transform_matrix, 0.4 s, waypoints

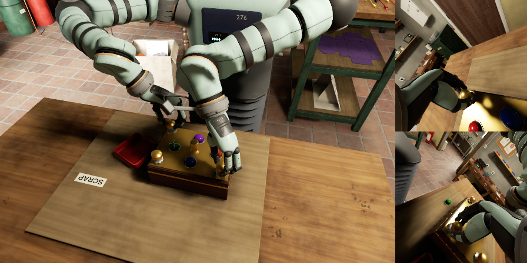R 506 -78 120, 0 0 -100, -9 100 0, 17, tips 12 24 104, 20 54 105, 5 54 105. L 605 73 121, 0 0 -100, -64 -77 0, 18, tips 13 -24 104, 20 -55 105, 6 -55 105. Base. Camera 946 119 558, -68 -20 -70, -26 97 -2
right matrix: -0.996 -0.086 0.003 0.506 -0.086 0.996 -0.003 -0.078 -0.003 -0.003 -1.000 0.120; gripper: 0.017; thumb: 0.012 0.024 0.104; index: 0.020 0.054 0.105; middle: 0.005 0.054 0.105
left matrix: 0.768 -0.640 -0.003 0.605 -0.640 -0.768 0.002 0.073 -0.003 0.000 -1.000 0.121; gripper: 0.018; thumb: 0.013 -0.024 0.104; index: 0.020 -0.055 0.105; middle: 0.006 -0.055 0.105
base: 0.000 0.000 0.000

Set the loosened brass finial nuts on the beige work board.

right matrix: -0.997 -0.082 0.002 0.504 -0.082 0.997 -0.003 -0.078 -0.002 -0.003 -1.000 0.131; gripper: 0.003; thumb: 0.013 0.039 0.100; index: 0.018 0.045 0.102; middle: 0.005 0.046 0.102
left matrix: 0.751 -0.660 -0.004 0.610 -0.660 -0.751 0.003 0.077 -0.005 0.000 -1.000 0.132; gripper: 0.004; thumb: 0.013 -0.039 0.100; index: 0.019 -0.049 0.103; middle: 0.005 -0.047 0.102
